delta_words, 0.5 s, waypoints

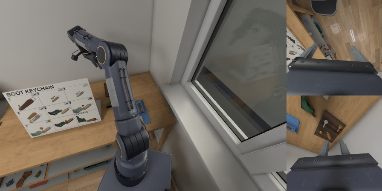R -306 459 633, 13 98 17, -84 2 55, 34. L -456 248 -193, 0 100 0, -22 0 -98, 110. Base. Head -77 51. Camera 700, 0 77 63, 100 0 0

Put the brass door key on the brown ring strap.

R left 23 down 159 away 52 tipaway 3 cw 35 tipright 3 L right 0 B500500500 E500500
